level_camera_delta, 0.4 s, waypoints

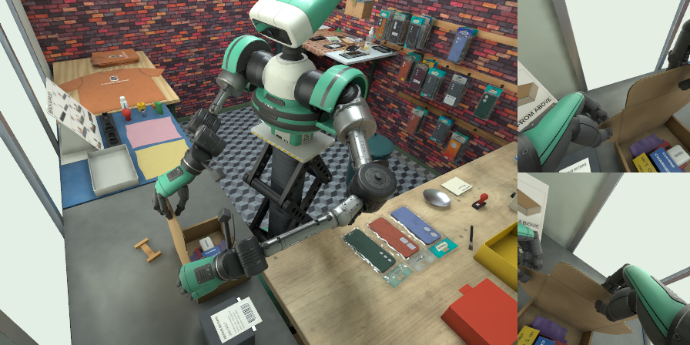R -221 595 551, -12 99 -6, -87 -13 -47, 7, tips 15 34 124, 21 55 126, 4 56 126, -13 58 122, -28 58 110. L -152 668 419, -24 85 48, 90 1 43, 7, tips 15 -35 125, 21 -56 126, 4 -58 126, -12 -57 122, -28 -57 110. Base. Camera 869, 1 63 77, 100 -2 0

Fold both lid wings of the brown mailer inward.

R501500501497500505494t500503500i500496499m500496499r500492500l500494500 L500500500500500500493t501491498i500507498m500504499r500509500l501507500 B500500500
